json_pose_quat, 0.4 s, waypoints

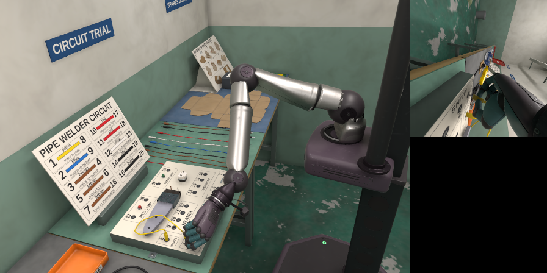R 383 544 844, 73 42 -54, -50 87 0, 0, tips 17 35 106, 19 55 108, 6 45 64, -10 43 57, -22 41 52. Base. Camera -59 1083 1591, 46 -73 -50, -86 -50 -7
{"arm": {"position": [0.383, 0.544, 0.844], "rotation": [0.461, -0.225, 0.849, 0.125], "gripper": 0.000, "thumb": [0.017, 0.035, 0.106], "index": [0.019, 0.055, 0.108], "middle": [0.006, 0.045, 0.064], "ring": [-0.010, 0.043, 0.057], "little": [-0.022, 0.041, 0.052]}, "base": [0.000, 0.000, 0.000]}

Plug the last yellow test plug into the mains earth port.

{"arm": {"position": [0.375, 0.539, 0.840], "rotation": [0.460, -0.226, 0.850, 0.124], "thumb": [0.019, 0.043, 0.103], "index": [0.020, 0.047, 0.104], "middle": [0.006, 0.045, 0.063], "ring": [-0.010, 0.043, 0.056], "little": [-0.022, 0.042, 0.051]}}
